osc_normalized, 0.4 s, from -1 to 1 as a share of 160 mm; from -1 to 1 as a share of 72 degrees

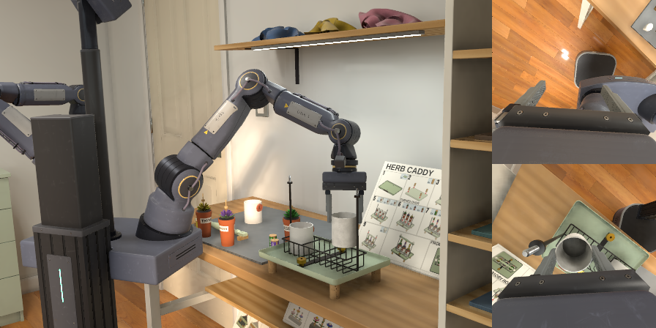R 99 -669 181, -21 -4 -98, -19 98 0, 66. L 221 269 288, 0 0 -100, 0 -100 0, 110. Base. Camera -1239 -980 564, 90 39 -17, 39 -92 -4

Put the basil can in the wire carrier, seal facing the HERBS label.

[-0.012, 0.001, -0.147, 0.000, 0.000, 0.000, -0.09, 0.000, 0.000, 0.000, 0.000, 0.000, 0.000, -1.00, 0.000, 0.000, 0.000]
